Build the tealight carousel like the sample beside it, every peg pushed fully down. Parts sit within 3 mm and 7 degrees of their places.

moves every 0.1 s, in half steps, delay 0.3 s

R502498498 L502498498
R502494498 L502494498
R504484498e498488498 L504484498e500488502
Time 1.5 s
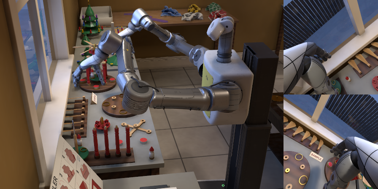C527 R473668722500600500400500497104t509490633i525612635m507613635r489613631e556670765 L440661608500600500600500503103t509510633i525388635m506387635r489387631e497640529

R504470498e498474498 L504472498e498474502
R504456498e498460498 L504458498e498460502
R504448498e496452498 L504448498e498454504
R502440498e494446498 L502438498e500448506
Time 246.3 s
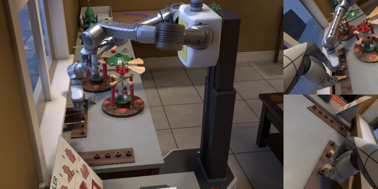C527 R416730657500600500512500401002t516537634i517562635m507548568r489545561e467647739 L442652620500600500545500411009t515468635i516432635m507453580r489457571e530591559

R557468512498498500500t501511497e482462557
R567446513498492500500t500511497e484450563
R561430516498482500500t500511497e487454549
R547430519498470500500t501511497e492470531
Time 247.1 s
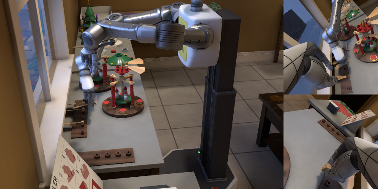C527 R431716661499600499527499404002t516538634i518563635m507548568r488547560e463634755 L442652620500600500545500411009t515468635i516432635m507453580r489457571e530591559

R540444525498460500500t501511497
R540446527498460500500t501510497
R540446527498458500500t501510497
R540446525498458502500t501511497e498478504
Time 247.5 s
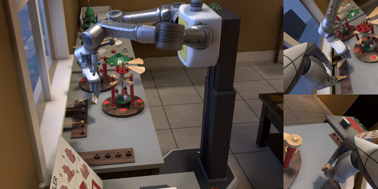C527 R438705665499600497552498415002t516538634i518563635m507548568r488547560e462630759 L442652620500600500545500411009t515468635i516432635m507453580r489457571e530591559

R540446525498460502500t501511497e498476502
R540446527498460500500e500480506
R542446527496460500500e498480504
R542446527496458502500
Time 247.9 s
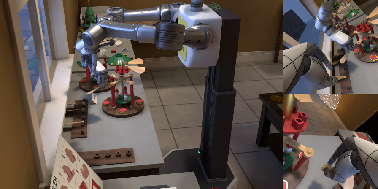C527 R446694670499600495574498433002t516538634i518563635m507548568r488547560e462626763 L442653620500600500545500411009t515468635i516432635m507453580r489457571e530591559

R542450529498458502500
R540446527498460502500
R544452529496460502500
R548452531496460504500e500474506
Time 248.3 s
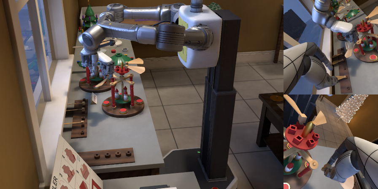C527 R454684675499600492590498457002t516538634i518563635m507548568r488547560e462621766 L442653620500600500545500411009t515468635i516432635m507453580r489457571e530592559

R548456533496460504500
R550460533496460502500
R548474531498466502500
R542488527498476502500
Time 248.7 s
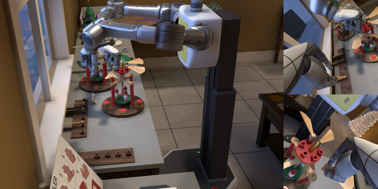C527 R462674681498599490598500483002t516538634i518563635m507548568r488547560e463615769 L442652620500600500545500411009t515468635i516432635m507453580r489457571e530592559

R529500520498486500500
R517502511
hold
R502498502
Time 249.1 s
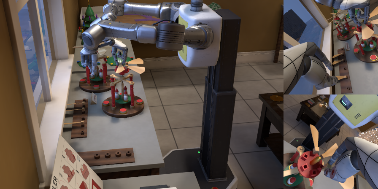C527 R471670686498599487600502503002t516538634i518563635m507548568r488547560e463612772 L442652620500600500545500411009t515468635i516432635m507453580r489457571e530591559

hold
hold
hold
hold
hold
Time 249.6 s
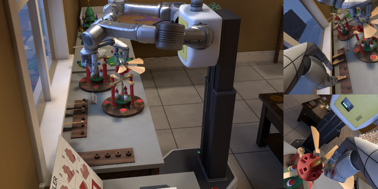C527 R472671687499599487600501505002t516538634i518563635m507548568r488547560e463613773 L442652620500600500545500411009t515468635i516432635m507453580r489457571e530591559

R500500504
hold
R502500502
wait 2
R504500502500500498500
R504502502500500494500
R504502502
hold
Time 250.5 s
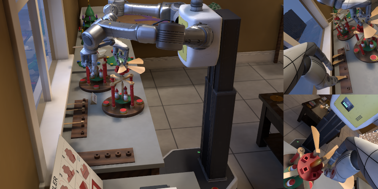C527 R472671687499599487600501505002t516538634i518563635m507548568r488547560e463613773 L442652620500600500545500411009t515468635i516432635m507453580r489457571e530591559

R504500502
hold
hold
hold
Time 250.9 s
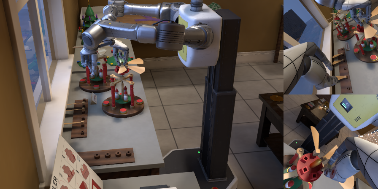C527 R473672687502599487600499505002t516538634i518563635m507548568r488547560e463614773 L442652620500600500545500411009t515468635i516432635m507453580r489457571e530591559

R502498502500502500500
hold
R502502502
R502508502e500504498
Re500504498
R502502504
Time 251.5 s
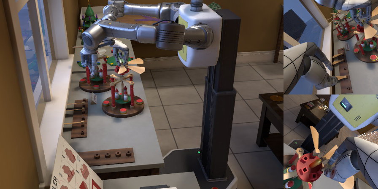C527 R473672687502599487600499504002t516538634i518563635m507548568r488547560e463614773 L442652620500600500545500411009t515468635i516432635m507453580r489457571e530591559

hold
hold
hold
R500506502500500496500
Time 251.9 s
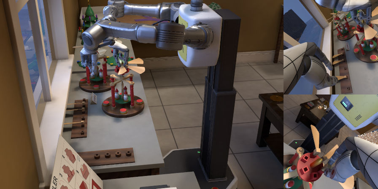C527 R473673687502599487600499504002t516538634i518563635m507548568r488547560e463615773 L442652620500600500545500411009t515468635i516432635m507453580r489457571e530591559

R496512502500500494500
R496514502499498492500
R496510502500500494500
R498506504
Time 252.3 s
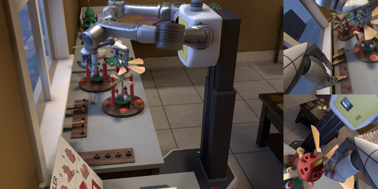C527 R473674687504599487600497504002t516538634i518563635m507548568r488547560e463615773 L442652620500600500545500411009t515468635i516432635m507453580r489457571e530591559

R500502504
hold
R502500502
hold
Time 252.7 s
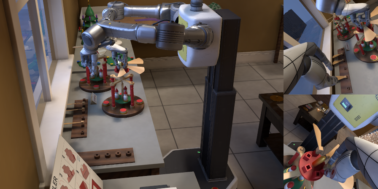C527 R472676687507599487600493504002t516538634i518563635m507548568r488547560e463618772 L442652620500600500545500411009t515468635i516432635m507453580r489457571e530591559

hold
hold
R502498502500498498500t502508498i501493498
R500498500502498496500t500503499i500497499
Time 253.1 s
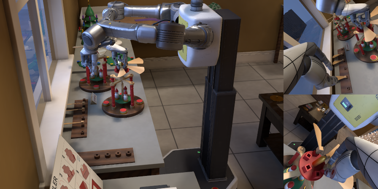C527 R472676687507599487600494504002t516538634i518563635m507548568r488547560e463618772 L442652620500600500545500411009t515468635i516432635m507453580r489457571e530591559

Rt500499500i500501500
hold
Rt500499500
Rt500499500i500501500
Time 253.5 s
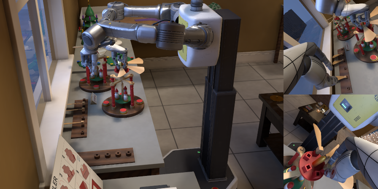C527 R471676687509599488600492505003t516537634i518564635m507548568r488547560e463619771 L442652620500600500545500411009t515468635i516432635m507453580r489457571e530591559

R504492504498502502500t500497500i500503500
R504486504t500497500
R504474504498500502500i499502500m500500502r500499503e500482500
R502466504498500502500i499501500m500500504r501498506e502476504
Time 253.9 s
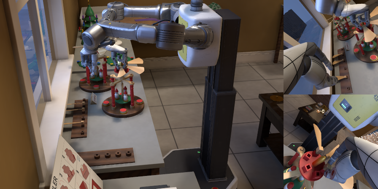C527 R472676687509599488600492505005t516535634i518565636m507548568r488547560e463619771 L442652620500600500545500411009t515468635i516432635m507453580r489457571e530591559

R504460506500508502500i499501500m500499504r501497507e503472508
R505462508502516502500m500499508r500498507
R507470512504526500500m500500505r500499505
R509480515504532500500m500501504
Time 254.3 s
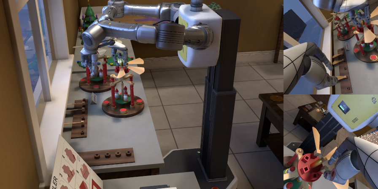C527 R472671687507599486600494503009t516533634i517568636m507548571r489545564e463615772 L442652620500600500545500411009t515468635i516432635m507453580r489457571e530591559

R511488517504536502500m499500502r500500502
R511492519504536502500m499500502
R513494521504536500500m500500502e515482545
R513496521504538500500m500500502
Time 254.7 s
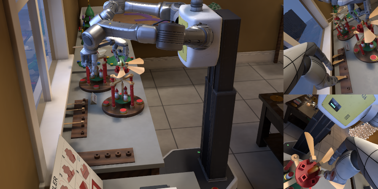C527 R473665689504599488599494484009t516533634i517569636m507548577r489544570e465610778 L442652620500600500545500411009t515468635i516432635m507453580r489457571e530591559

R511498521506538500500
R511500521506536500500
R511502521504536500500m500500501
R511502519504536500500
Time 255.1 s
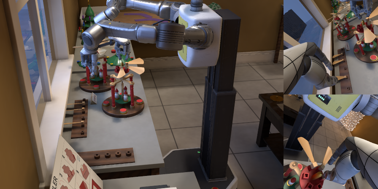C527 R475665693500600492591496459009t516533634i517569636m507547579r489544571e468606787 L442652620500600500545500411009t515468635i516432635m507453580r489457571e530591559

R511504519504536500500e521480537
R511506519504536498500e520478533
R509510515504536498500
R509514513504534498500
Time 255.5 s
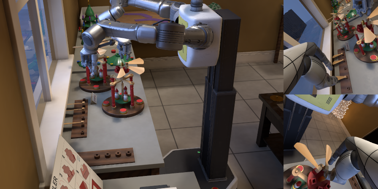C527 R476665697499600496577498436009t516533634i517569636m507547580r489544571e471603796 L442652620500600500545500411009t515468635i516432635m507453580r489457571e530591559

R507514510504526500500
R505514508502518500500
hold
R502502502500504500500
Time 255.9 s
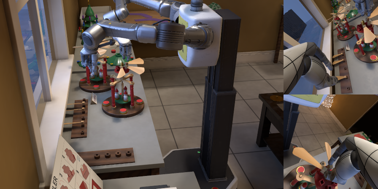C527 R478668700500600499559499419009t516533634i517569636m507547580r489544571e475599802 L442652620500600500545500411009t515468635i516432635m507453580r489457571e530591559

hold
R502498502500500500500
hold
hold
